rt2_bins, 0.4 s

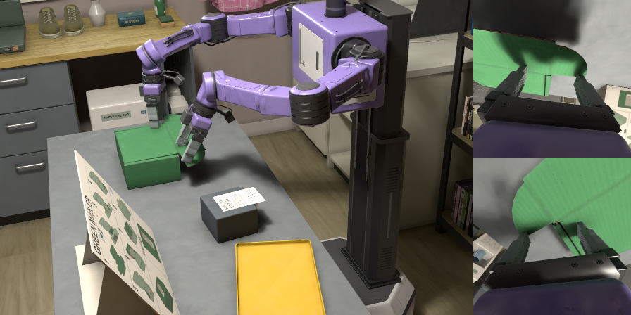R 591 -134 94, 0 4 -100, 37 93 4, 94. L 558 122 99, 47 -6 -88, 5 100 -4, 94. Base. Camera 808 1725 923, -21 -86 -47, -96 27 -5

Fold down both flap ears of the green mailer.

0 127 129 119 179 120 124 0 128 127 117 71 141 124 0 128 128 128
